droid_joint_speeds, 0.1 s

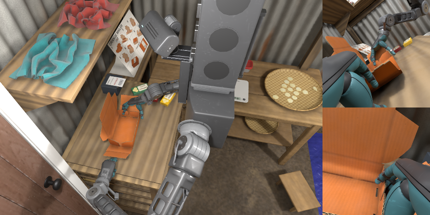R joints -14 31 -25 132 3 -58 56, 411 -119 51, 16 38 -91, 99 -12 12, 96, tips 15 -18 119, 22 99 126, 2 104 125, -12 98 121. L joints 40 70 -72 97 153 -52 -110, 410 215 60, 3 -55 -84, -4 83 -55, 22, tips 15 -21 124, 15 -73 125, 7 -44 75, -10 -41 66. Torso joints 746. Base. Camera 65 652 1216, 12 -59 -80, -98 -19 -2

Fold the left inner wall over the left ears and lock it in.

[0.00, 0.00, 0.00, 0.00, 0.00, 0.00, 0.00, 0.00, 0.000, 0.000, 0.000, 0.000, 0.000, 0.000, 0.000, 0.000, 0.000, 0.000, 0.000, 0.000, 0.04, -0.04, 0.07, 0.29, -0.06, 0.23, 0.22, 0.77, 0.000, 0.000, 0.000, 0.000, 0.000, 0.000, 0.000, 0.000, 0.000, 0.000, 0.000, 0.000, 0.000, 0.000, 0.000, 0.00]
